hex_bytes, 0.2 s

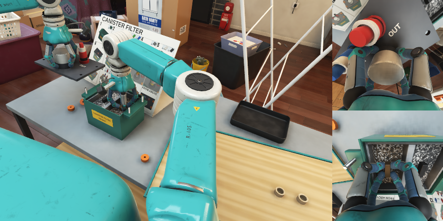R -117 467 589, 0 100 0, -25 0 97, 19, tips 0 -16 123, 16 0 122, 0 17 123, -17 0 122. L -329 370 689, -1 100 0, 87 1 -50, 51, tips 0 31 122, 34 0 123, 0 -34 122, -31 0 122. Base. Camera 566, 4 63 77, 100 -6 0

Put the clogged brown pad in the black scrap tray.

800800800800800800FCC8008787C376780079E80075D7A88A28007A6800800800800800800B61800800800800800800800800800800800800800800800
